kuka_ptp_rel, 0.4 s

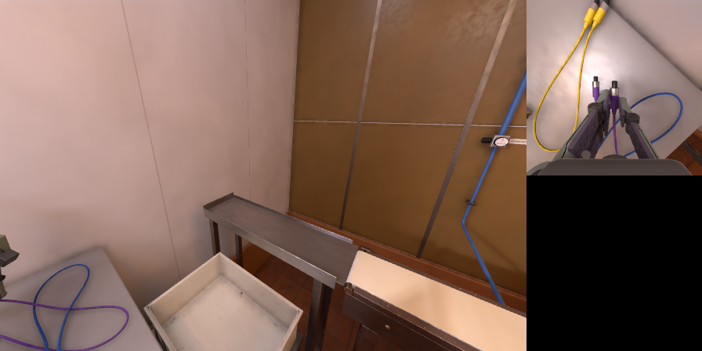R joints -63 105 83 48 -90 -100 -54, 757 443 950, 6 14 -99, 93 -36 0, 13. Torso joints 581. Base. Head -22 19. Camera 242 -36 1353, 87 -36 -33, -38 -92 0

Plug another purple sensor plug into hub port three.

PTP_REL {A1 -3.31, A2 7.15, A3 1.21, A4 10.38, A5 7.38, A6 2.75, A7 -4.51}
GRIP(0.4)
SET_torso({t1 2.1})
